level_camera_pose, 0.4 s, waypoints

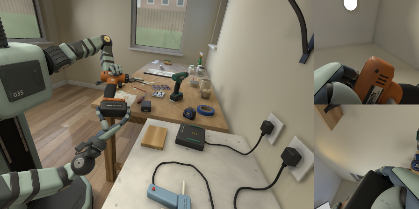R -138 268 478, -20 -75 63, 94 2 33, 81, tips 12 -7 103, 17 97 97, 3 97 99, -10 101 94. L -154 201 606, 39 26 -88, -3 96 27, 34, tips 13 -20 104, 17 -68 107, 2 -65 106, -11 -66 102. Camera 416, 4 44 89, 100 -10 0
R466567370480425563594502533081t500500500i500500500m500500500r500500500 L461550402539526412497596527034t500500500i500500500m500500500r500500500

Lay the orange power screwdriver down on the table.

R466569367480425563595502533073t501526502i500483506m501483504r500497503 L461550402540524412498597525019t502468487i501508500m502518493r500498500
